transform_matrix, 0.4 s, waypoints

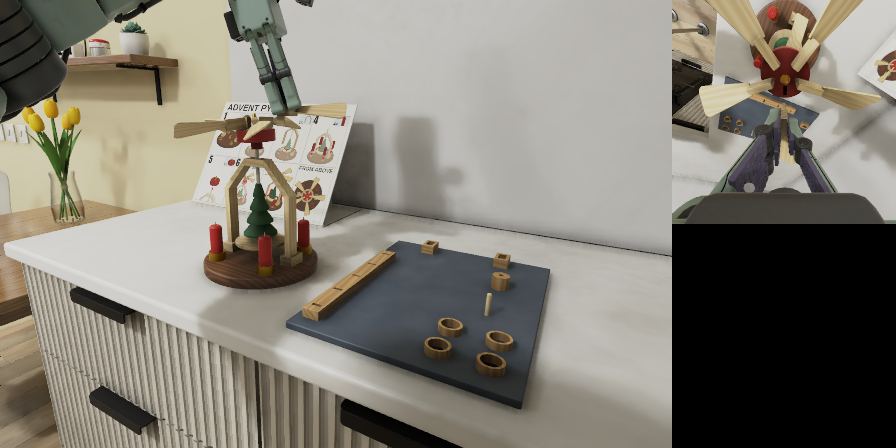R 818 75 271, 10 -28 -96, 93 36 -1, 7. Base. Camera 284 -284 268, 86 43 -28, 46 -89 2
matrix: -0.349 0.931 0.103 0.818 0.889 0.364 -0.278 0.075 -0.296 -0.006 -0.955 0.271; gripper: 0.007
base: 0.000 0.000 0.000

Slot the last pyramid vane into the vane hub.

matrix: -0.349 0.932 0.099 0.811 0.890 0.362 -0.278 0.094 -0.295 -0.008 -0.955 0.270; gripper: 0.000
base: 0.001 0.000 0.000
